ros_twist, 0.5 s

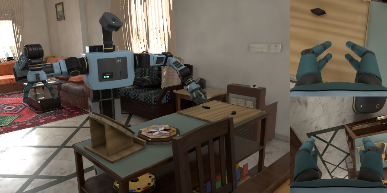R 337 -464 1061, 0 0 -100, 0 100 0, 112, tips 19 -66 131, 19 66 131, -19 66 131, -19 -66 131. L 382 492 906, 56 21 -80, 37 -93 1, 34, tips 19 25 131, 19 -25 131, -19 -25 131, -19 25 131. Base. Camera 1638 -563 1342, -86 44 -24, 46 88 -4

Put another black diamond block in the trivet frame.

right_twist: {linear: {x: -0.001, y: 0.000, z: 0.000}, angular: {x: 0.00, y: 0.00, z: 0.00}}
right_gripper: {position: 0.112}
right_thumb: {thumb_x: 0.000, thumb_y: 0.000, thumb_z: 0.000}
right_index: {index_x: 0.000, index_y: 0.000, index_z: 0.000}
right_middle: {middle_x: 0.000, middle_y: 0.000, middle_z: 0.000}
right_ring: {ring_x: 0.000, ring_y: 0.000, ring_z: 0.000}
left_twist: {linear: {x: -0.078, y: 0.145, z: -0.044}, angular: {x: 0.01, y: 0.01, z: 0.40}}
left_gripper: {position: 0.034}
left_thumb: {thumb_x: 0.000, thumb_y: 0.000, thumb_z: 0.000}
left_index: {index_x: 0.000, index_y: 0.000, index_z: 0.000}
left_middle: {middle_x: 0.000, middle_y: 0.000, middle_z: 0.000}
left_ring: {ring_x: 0.000, ring_y: 0.000, ring_z: 0.000}
cmd_vel: {linear: {x: 0.000, y: 0.000}, angular: {z: 0.000}}
